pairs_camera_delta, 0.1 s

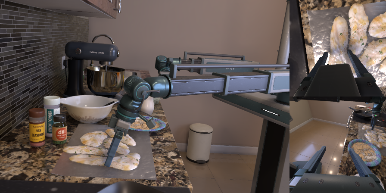R 139 -24 1388, 21 67 -71, -96 0 -28, 80. L -111 191 895, -37 90 21, -2 -23 97, 67. Camera 419, 7 -97 -23

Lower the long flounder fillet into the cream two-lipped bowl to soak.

R: position x=+0 y=+0 z=+0 | L: position x=-2 y=+5 z=+2 rotation rx=+0.0 ry=+1.2 rz=-5.2
